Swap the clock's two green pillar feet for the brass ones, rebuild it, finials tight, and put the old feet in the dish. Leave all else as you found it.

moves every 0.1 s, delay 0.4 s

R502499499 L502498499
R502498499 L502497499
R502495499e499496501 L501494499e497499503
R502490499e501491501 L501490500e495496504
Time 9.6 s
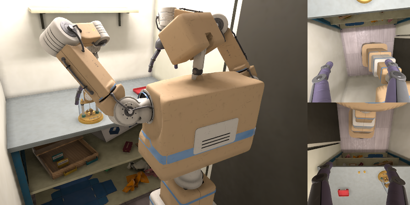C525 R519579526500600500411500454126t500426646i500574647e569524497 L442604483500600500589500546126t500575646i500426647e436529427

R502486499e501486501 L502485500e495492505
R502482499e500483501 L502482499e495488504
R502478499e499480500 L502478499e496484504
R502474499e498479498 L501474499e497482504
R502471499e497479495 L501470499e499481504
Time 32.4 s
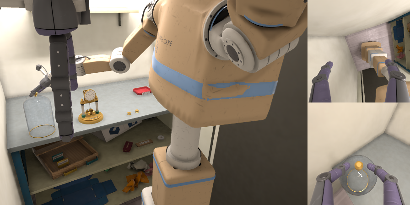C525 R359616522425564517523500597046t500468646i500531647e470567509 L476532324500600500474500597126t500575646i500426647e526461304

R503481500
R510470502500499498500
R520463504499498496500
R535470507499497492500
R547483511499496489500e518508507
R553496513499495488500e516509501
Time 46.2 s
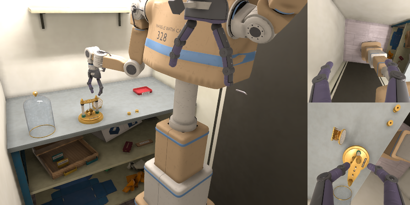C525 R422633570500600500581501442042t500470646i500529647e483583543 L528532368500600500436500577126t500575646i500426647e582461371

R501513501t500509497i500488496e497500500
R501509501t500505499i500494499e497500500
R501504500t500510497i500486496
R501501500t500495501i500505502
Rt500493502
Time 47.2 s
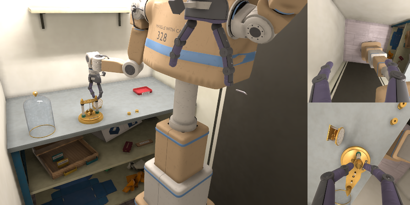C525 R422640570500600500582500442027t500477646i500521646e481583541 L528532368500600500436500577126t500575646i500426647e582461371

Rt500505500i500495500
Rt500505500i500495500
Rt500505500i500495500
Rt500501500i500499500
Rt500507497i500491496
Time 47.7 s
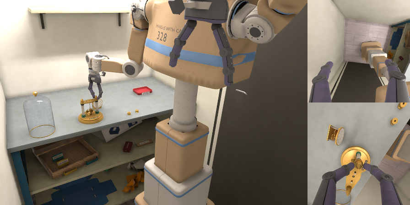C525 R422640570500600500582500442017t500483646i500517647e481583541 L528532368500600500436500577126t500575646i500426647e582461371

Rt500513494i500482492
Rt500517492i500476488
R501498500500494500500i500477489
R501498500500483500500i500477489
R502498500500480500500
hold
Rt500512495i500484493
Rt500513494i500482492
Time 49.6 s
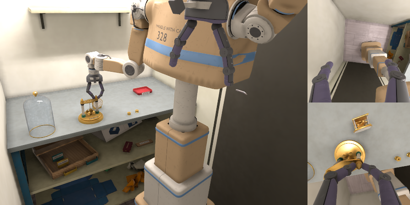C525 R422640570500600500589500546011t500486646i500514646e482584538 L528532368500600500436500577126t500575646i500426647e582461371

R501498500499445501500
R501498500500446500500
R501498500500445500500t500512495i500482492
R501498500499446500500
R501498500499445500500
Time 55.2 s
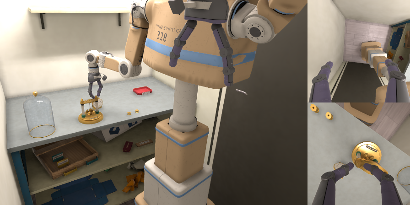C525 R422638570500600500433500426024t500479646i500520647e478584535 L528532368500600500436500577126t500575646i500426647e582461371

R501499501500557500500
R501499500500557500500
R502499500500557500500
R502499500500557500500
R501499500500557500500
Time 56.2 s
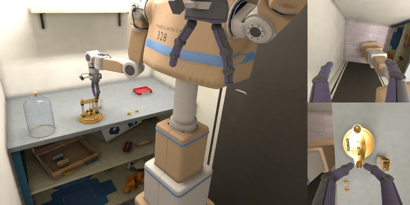C525 R422638570500600500467500595024t500479646i500520647e482584540 L528532368500600500436500577126t500575646i500426647e582461371

R501499500500557500500
R501498500500558500500
R501498500500558499500
R501499500500558499500
R501499501500558500500
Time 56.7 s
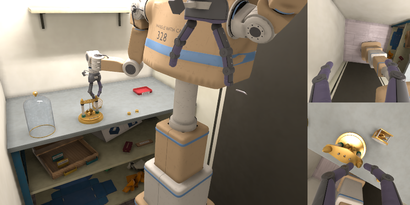C525 R422638570500600500564500577024t500479646i500520647e480583544 L528532368500600500436500577126t500575646i500426647e582461371

R501498501500557500500e496498505
R501499500500556500500e499500500
R501501500500542500500
R501503500500528500500
R501503500500513500500
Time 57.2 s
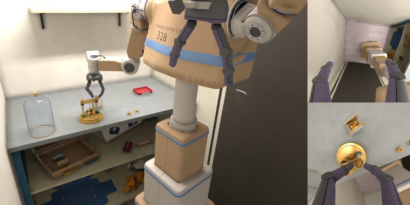C525 R422638570500600500599500483024t500479646i500520647e477581548 L528532368500600500436500577126t500575646i500426647e582461371

R501501500500505500500
hold
hold
R501498500500499500500t500506500i500495500
hold
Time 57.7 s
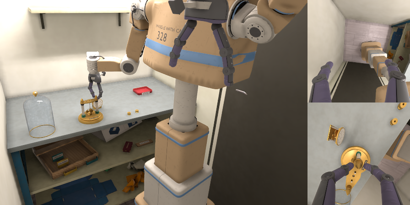C525 R422640570500600500581500442024t500479646i500520647e476581547 L528532368500600500436500577126t500575646i500426647e582461371

Rt500506500i500495500
Rt500501500i500494500
Ri500497500
Rt500506498i500493497
Rt500511496i500487494
Rt500514494i500483492
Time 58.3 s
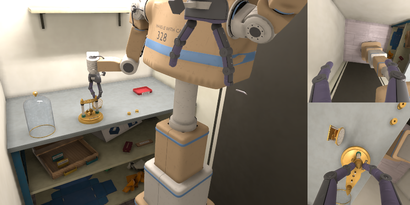C525 R422639570500600500582500442014t500484647i500515647e476581547 L528532368500600500436500577126t500575646i500426647e582461371

R501499500500496500500
R501498500500478500500t500514494i500482492
R501498500500457500500
R501498500500445501500t500513495
R501498500500443501500
R501498500500444501500
R501498500500444500500
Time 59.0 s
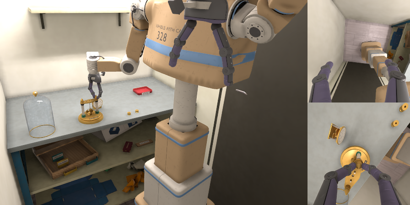C525 R422639570500600500592500460011t500486646i500514647e477582546 L528532368500600500436500577126t500575646i500426647e582461371

R501498500500443500500
R501498500500443501500
R501498500499444501500
R501498500499443500500
R501498500500444500500
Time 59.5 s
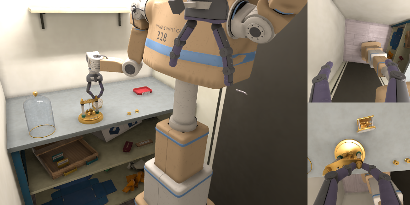C525 R422639570500600500582500557011t500486646i500514647e481583543 L528532368500600500436500577126t500575646i500426647e582461371

R501498500500443501500
R501498500500444501500
R501498500500443501500
R501498500500443500500
R501498500499444500500
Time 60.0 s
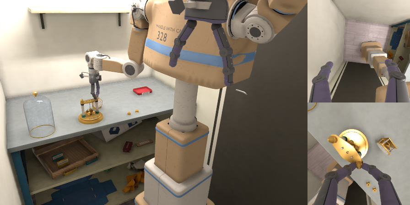C525 R422639570500600500495500600011t500486646i500514647e482584539 L528532368500600500436500577126t500575646i500426647e582461371

R501498500499443500500
R501498500500444501500
R501498500500444501500
R501498500500443500500
R501498500500444500500
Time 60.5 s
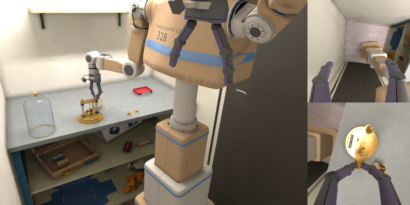C525 R422639570500600500412500548011t500486646i500514647e481584536 L528532368500600500436500577126t500575646i500426647e582461371

R501498500500443500500
R501498500500443500500
R501498500500444500500e487497500
R501498499499443500500
R501498500499444500500
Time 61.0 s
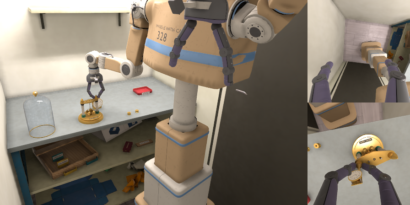C525 R422639570500600500413500450011t500486646i500514647e478584535 L528532368500600500436500577126t500575646i500426647e582461371

R501498500500443500500
R501498499500444500500
R501498500500444500500
R501498500500444500500e496499501
R501498500500443500500e500500499
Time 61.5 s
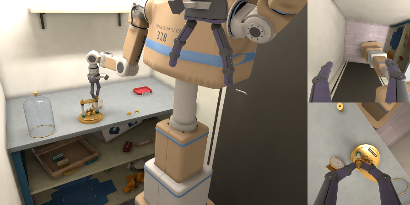C525 R422639570500600500497500400011t500486646i500514647e473582535 L528532368500600500436500577126t500575646i500426647e582461371

R501498500500448500500e501500499
R501498500500466501500
R501498500500486501500
hold
hold
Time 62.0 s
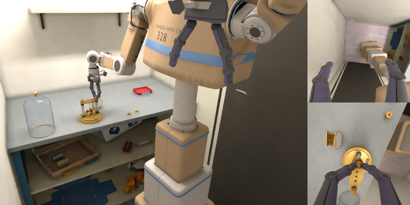C525 R422639570500600500583500444011t500486646i500514647e470582536 L528532368500600500436500577126t500575646i500426647e582461371

Rt500509496i500486494
Rt500503499i500495498
Rt500499500i500501500
Rt500497500i500503500
Rt500495500i500504500
Rt500494500i500505500
Rt500496500i500503500
Rt500499500
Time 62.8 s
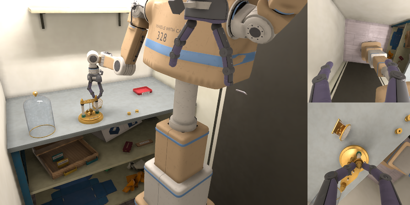C525 R422639570500600500593501462016t500484646i500516647e470582536 L528532368500600500436500577126t500575646i500426647e582461371

R502498500500501500500
R502496500500508500500
R501494500500518500500
R501495500500534500500
R501497500500548499500
R502498501500555500500
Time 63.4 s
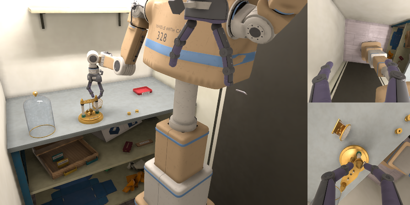C525 R422639570500600500592501461024t500479646i500520647e470582535 L528532368500600500436500577126t500575646i500426647e582461371

R502499500500558500500
R501499500500558500500
R500499500500558500500
R501499501500557500500
R502499500500557500500
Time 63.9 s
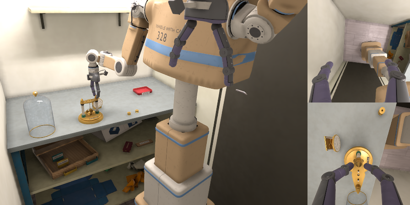C525 R422638570500600500541500409024t500480646i500520647e474583534 L528532368500600500436500577126t500575646i500426647e582461371

R502499500500558500500
R501499500500559500500
R500498501500558500500
R501499501501557500500
R501499500501557500500
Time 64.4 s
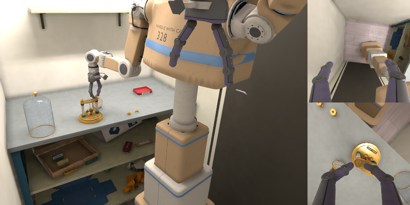C525 R422638570500600500442500419024t500480646i500520647e479584535 L528532368500600500436500577126t500575646i500426647e582461371

R501499500500557500500
R501498500500557500500
R501499501500557500500
R501499501500557500500
R501499500500557500500
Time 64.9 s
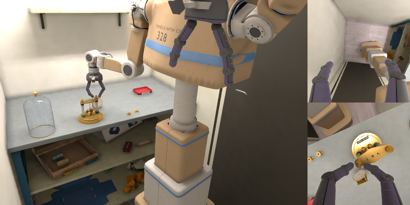C525 R422638570500600500400500509024t500480646i500520647e481584537 L528532368500600500436500577126t500575646i500426647e582461371

R501499500500558500500
R501499500500557500500
R501498500500558500500
R501498501500557500500
R501499501500558500500
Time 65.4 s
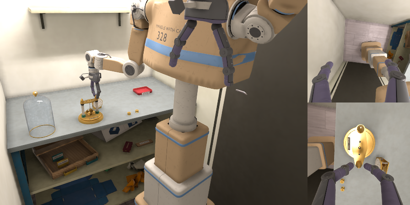C525 R422638570500600500457500590024t500480646i500520647e482584541 L528532368500600500436500577126t500575646i500426647e582461371

R501499500500558499500
R501499500500558499500
R501499500500557500500
R501499501500558500500
R502499500500558499500
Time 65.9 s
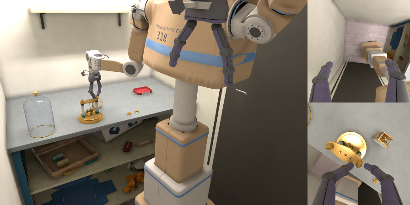C525 R422638570500600500556500583024t500480646i500520647e480583545 L528532368500600500436500577126t500575646i500426647e582461371

R501498500500558499500e496497505
R501499501500554500500
R501501500500543500500e498500496
R501503500500528500500
R501502500500513500500
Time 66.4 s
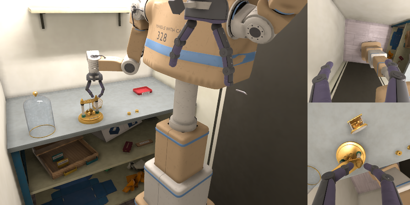C525 R422638570500600500600500494024t500480646i500520647e477581549 L528532368500600500436500577126t500575646i500426647e582461371

R501500500
hold
R501499500500500500500
hold
hold
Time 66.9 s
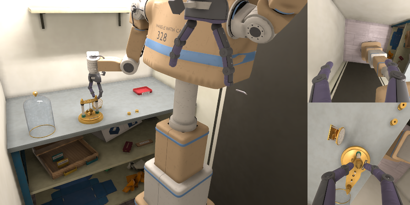C525 R422639570500600500582500442024t500480646i500520647e477581547 L528532368500600500436500577126t500575646i500426647e582461371

R501499500
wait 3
Rt500506500i500494500
hold
Rt500506500i500494500
Rt500501500i500494500
Rt500503499i500497499
Rt500507497i500491496
Rt500512495i500485493
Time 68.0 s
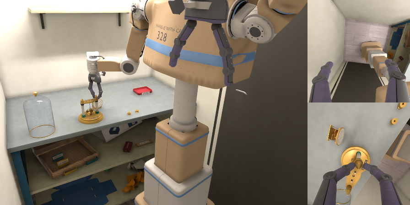C525 R422639570500600500582500442015t500484647i500516647e476581547 L528532368500600500436500577126t500575646i500426647e582461371

Rt500514494i500482492
R501499501500496500500
R502498501500477500500
R502498500500456500500
R502498500500444501500i500482492
R501498500500441501500
R501498500500442501500
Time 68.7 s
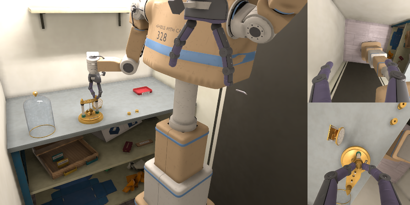C525 R422639570500600500585500447011t500486646i500514647e477581547 L528532368500600500436500577126t500575646i500426647e582461371

R501498501500442500500
R501498501500442500500
R501498501500442501500
R501498500499442501500
R501498500499441501500
